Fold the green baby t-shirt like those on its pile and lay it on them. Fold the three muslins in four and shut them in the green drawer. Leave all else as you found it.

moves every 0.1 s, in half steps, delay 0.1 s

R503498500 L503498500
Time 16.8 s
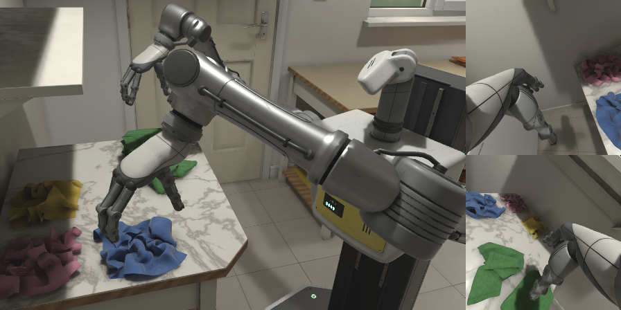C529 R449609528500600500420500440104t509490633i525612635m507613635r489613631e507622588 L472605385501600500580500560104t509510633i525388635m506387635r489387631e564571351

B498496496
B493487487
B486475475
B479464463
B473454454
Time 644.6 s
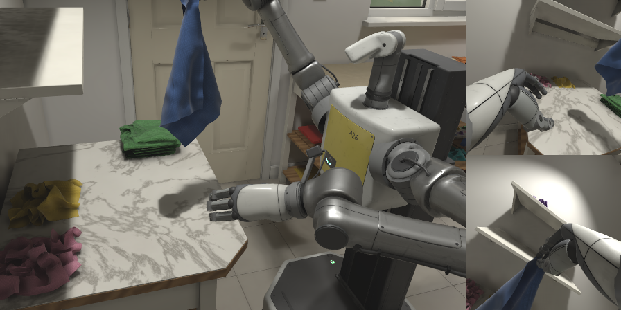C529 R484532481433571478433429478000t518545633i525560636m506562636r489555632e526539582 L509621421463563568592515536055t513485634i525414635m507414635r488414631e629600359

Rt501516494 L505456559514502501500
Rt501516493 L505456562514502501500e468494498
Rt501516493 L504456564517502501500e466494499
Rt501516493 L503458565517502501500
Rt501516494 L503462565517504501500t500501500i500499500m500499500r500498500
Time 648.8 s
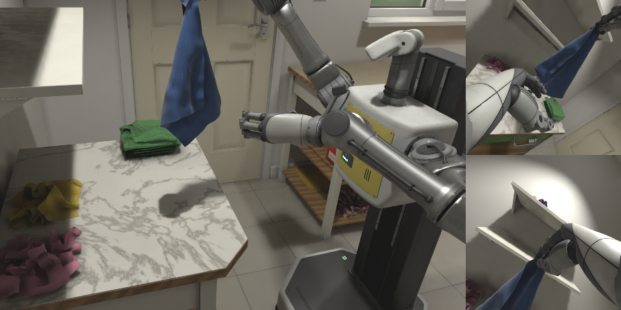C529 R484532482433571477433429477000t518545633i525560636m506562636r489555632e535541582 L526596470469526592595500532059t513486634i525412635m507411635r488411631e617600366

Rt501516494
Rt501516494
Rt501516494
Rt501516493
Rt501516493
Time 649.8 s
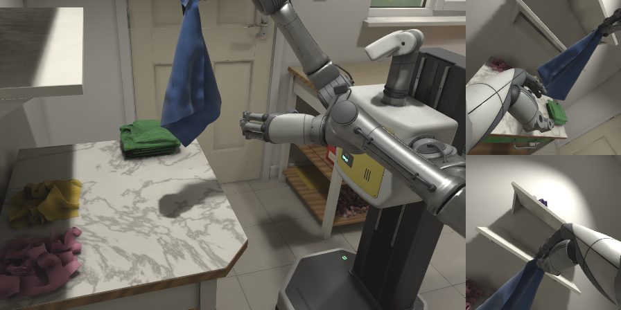C529 R484532482433571477433429477000t518545633i525560636m506562636r489555632e535541582 L526596470461525589592499540058t513486634i525412635m507412635r488411631e616599366

Rt501516493 L499494504497464500500t500498500m500502500r500502500
Rt501516493 L496494505499462502500t500497500i500502500
Rt501516493 L496494505500464500500t500501500i500501500m500501500
Rt501516494 L494494505500464500500t500499500r500502500
Rt501516494 L494494505498462499500t500495499i500503500m500502500
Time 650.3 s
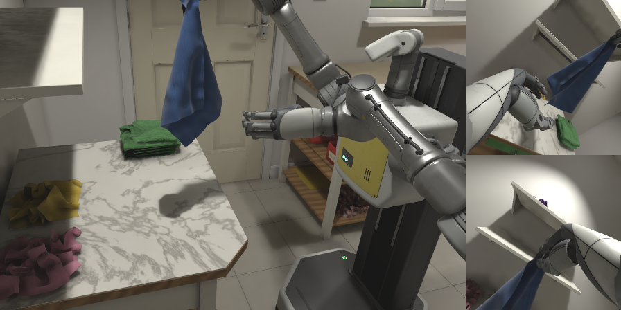C529 R484532482433571477433429477000t518545633i525560636m506562636r489555632e535541582 L524595470437526573575500566053t513483634i525414635m507414635r488413631e604594370

Rt501516494 L490494507498462499500t500499500i500501500
Rt501516493 L483494509498464499500t500501500
Rt501516493 L473494512500464500500
Rt501516493 L466492514500462500500t500501500r500501500e410458578
Rt501516494 L458492518498462499500e421448583
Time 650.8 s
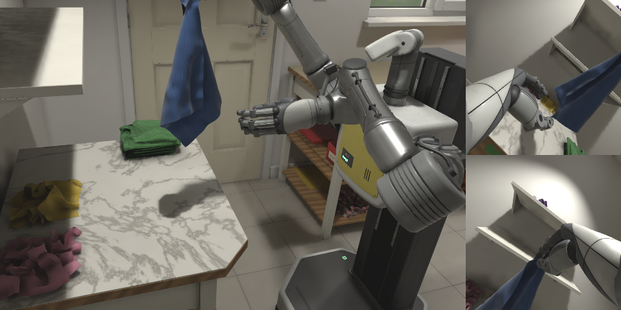C529 R484532482433571477433429477000t518545633i525560636m506562636r489555632e535541582 L518593470417525549551499586051t513483634i525416635m507416635r488415631e582586383

Rt501516494 L454492520498462499500e433442587
Rt501516494 L455494519498464499500e445446589
Rt501516493 L457496517497464500500e454450583
Rt501516493 L460498512498470499500t500499500i500501500m500501500e470454573
Rt501516493 L464498508500476500500e485458556
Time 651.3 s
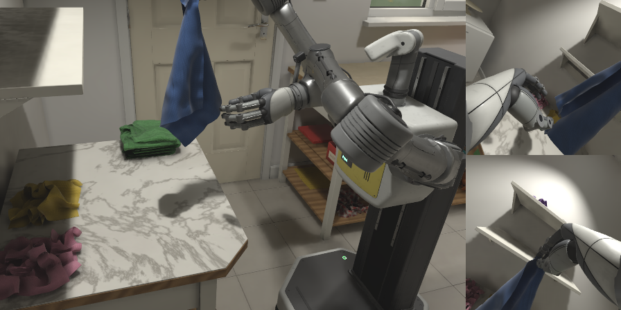C529 R484532482433571477433429478000t518545633i525560636m506562636r489555632e535541582 L505592473405526518519500598051t513483634i525416635m507416635r488415631e565570408

Rt501516494 L470498503e496472532
Rt501516494 L474498501e502484514
Rt501516494 L478498499e504490505
Rt501516493 L484498498e505490504
Rt501516493 L490498500e506488505
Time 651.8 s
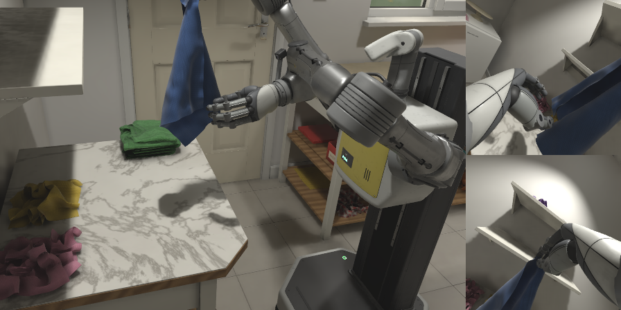C529 R484532482433571477433429477000t518545633i525560636m506562636r489555632e535541582 L498592473404525513514500599050t513482634i525416635m507417635r488415631e565565413

Rt501516493 L496498499e506490505
Rt501516493
Rt501516494
Rt501516494
Rt501516494 L502498501
Rt501516493
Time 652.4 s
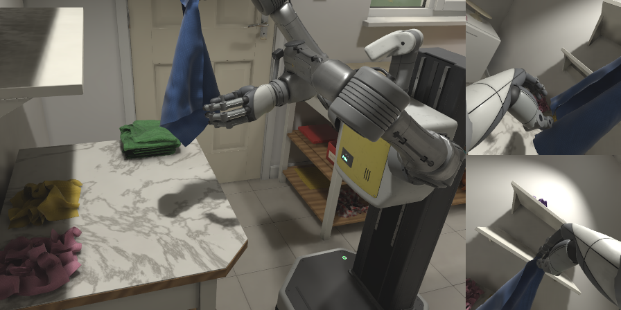C529 R484532482433571477433429478000t518545633i525560636m506562636r489555632e535541582 L497592473404526513514500599050t513482634i525416635m507417635r488415631e566563414

Rt501516493
Rt501516493 L503498500
Rt501516494 L504500498
Rt501516494
Rt501516494 L503498500
Rt501516493
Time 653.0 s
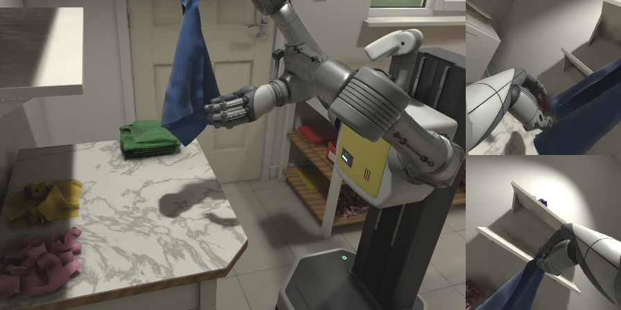C529 R484532482433571477433429478000t518545633i525560636m506562636r489555632e535541582 L497592473404526513514500599050t513482634i525416635m507417635r488415631e566563413

Rt501516493
Rt501516493 L500498500
Rt501516494 L499500502t500501500i500499500m500499500e504492505
Rt501516494 L493500502r500499500e504486511
Rt501516494 L489500504e503486512
Rt501516493 L483500502498498499500t500502500i500498500m500498500r500498500e500490510
Rt501516493 L480502500e500492510
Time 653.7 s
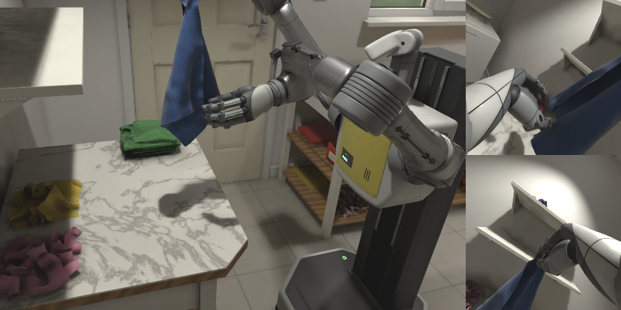C529 R484532482433571477433429478000t518545633i525560636m506562636r489555632e535541582 L494592473404526513514500599051t513483634i525415635m507416635r488415631e567560416

Rt501516493 L480500497i500499500e502492507
Rt501516493 L482500494e503492502
Rt501516494 L483498492e501498498
Rt501516494 L480498493e498504496
Rt501516494 L480500493e496508495
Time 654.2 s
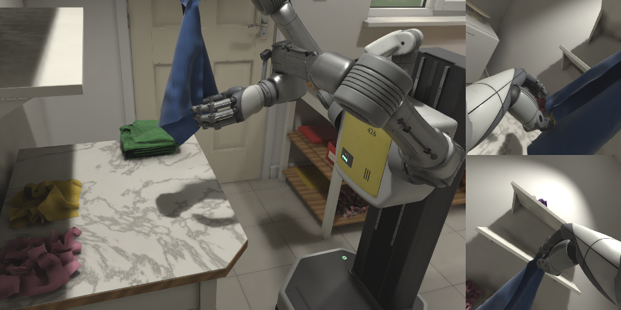C529 R484532482433571477433429478000t518545633i525560636m506562636r489555632e535541582 L489592473404526512513501599054t513484634i525414635m507414635r488414631e568558417

Rt501516493 L482500494
Rt501516493 L491498496
Rt501516493 L494498498
Rt501516494
Rt501516494
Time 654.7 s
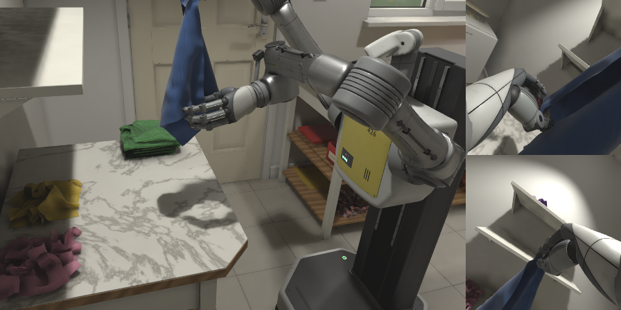C529 R484532482433571477433429478000t518545633i525560636m506562636r489555632e535541582 L485592471404526512513501599054t513484634i525414635m507414635r488414631e567559417

Rt501516494
Rt501516493 L503498500
Rt501516493
Rt501516493
Rt501516494
Rt501516494
Rt501516494
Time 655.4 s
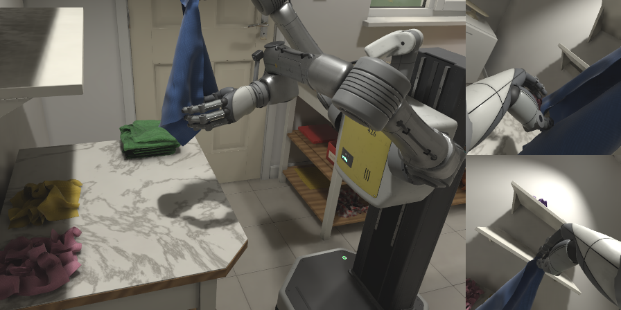C529 R484532482433571477433429478000t518545633i525560636m506562636r489555632e535541582 L485593471404526512513501599054t513484634i525414635m507414635r488414631e567559417

Rt501516493
Rt501516493
Rt501516493 Lt501497500i500503500m500503500r500503500
Rt501516493 L502498501502502501500t500495500i500502500m500501500r500506500
Rt501516494 L500500503t500499500i500501500r500501500
Rt501516494 L500500503t500497500i500503500m500503500r500502500
Rt501516494 L502500504t501496500i500505500m500505500r500504500
Rt501516493 L502498504m500505500
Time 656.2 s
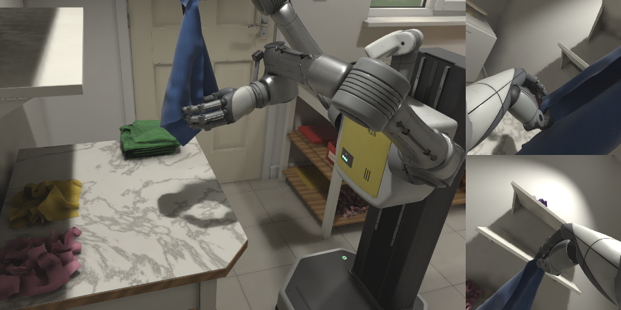C529 R484532482433571477433429478000t518545633i525560636m506562636r489555632e535541582 L485593471404526513514500599048t513481634i525417635m507417635r488417631e567560416

Rt501516493 L502498504t501496500i500505500m500505500r500505500
Rt501516493 L500500503t501496500i500505500m500505500r500505500
Rt501516494 L500500503i500505500m500505500r500505500
Rt501516494 L500500503t501496500i500505500m500505500r500505500
Rt501516494 Lt501496500i500505500m500505500r500505500
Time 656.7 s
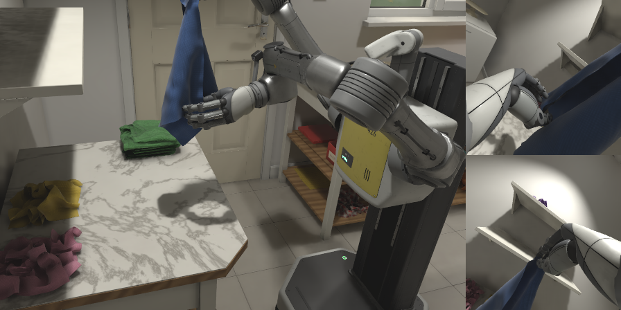C529 R484532482433571477433429478000t518545633i525560636m506562636r489555632e535541582 L484593472404526513514500599033t514474634i525425635m507425635r488426631e566560417

Rt501516493 L502500504t501496500i500505500m500505500r500505500
Rt501516493 Lt501495500i500505500m500505500r500505500
Rt501516493 Li500505500m500505500r500505500
Rt501516494 Lt501496500i500505500m500505500
Rt501516494 Lt501496500i500503500
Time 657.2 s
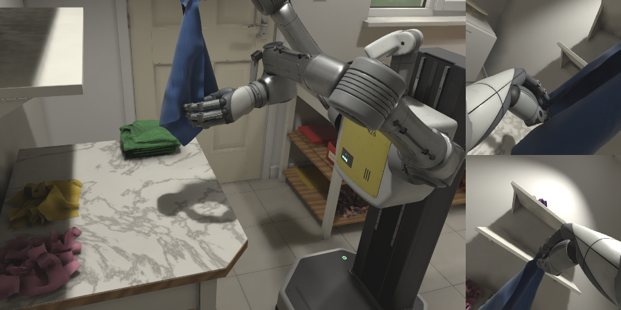C529 R484532482433571477433429478000t518545633i525560636m506562636r489555632e535541582 L484593473404526513514500599019t515468634i525433635m507433635r488433631e566560418

Rt501516494 Lt501496500
Rt501516493 Lt500495499i499504499m500502499r500503500
Rt501516493 Lt501489497i499508498m500504499r500507500
Rt501516493 Lt502482494i499511496m500506498
Rt501516493 Lt501484494i499509497m500505498r500505500
